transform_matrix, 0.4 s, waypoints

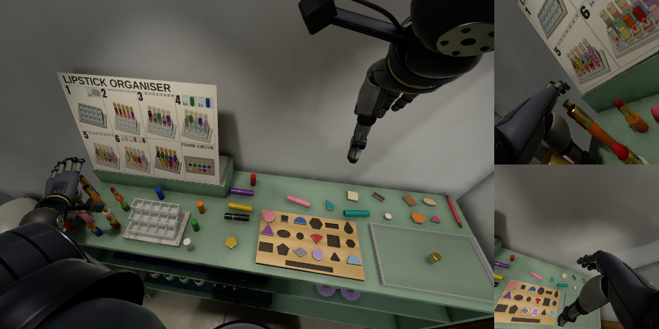R 441 -13 414, 0 0 -100, 100 0 0, 96, tips 15 -12 123, 21 106 124, 4 106 125, -13 107 122, -28 104 102. L 287 668 62, 32 41 -86, -67 -54 -51, 96, tips 14 35 108, 21 -130 107, 4 -130 108, -13 -130 104, -30 -124 85. Base. Camera 122 33 642, 60 27 -75, 41 -91 0
right matrix: 0.000 1.000 0.000 0.441 1.000 0.000 0.000 -0.013 0.000 0.000 -1.000 0.414; gripper: 0.096; thumb: 0.015 -0.012 0.123; index: 0.021 0.106 0.124; middle: 0.004 0.106 0.125; ring: -0.013 0.107 0.122; little: -0.028 0.104 0.102
left matrix: 0.667 -0.673 0.320 0.287 -0.738 -0.537 0.408 0.668 -0.103 -0.508 -0.855 0.062; gripper: 0.096; thumb: 0.014 0.035 0.108; index: 0.021 -0.130 0.107; middle: 0.004 -0.130 0.108; ring: -0.013 -0.130 0.104; little: -0.030 -0.124 0.085
base: 0.000 0.000 0.000

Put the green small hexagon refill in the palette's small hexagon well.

left matrix: 0.666 -0.675 0.318 0.285 -0.738 -0.537 0.408 0.668 -0.104 -0.506 -0.856 0.059; thumb: 0.016 0.038 0.104; ring: -0.013 -0.131 0.104; little: -0.031 -0.125 0.084
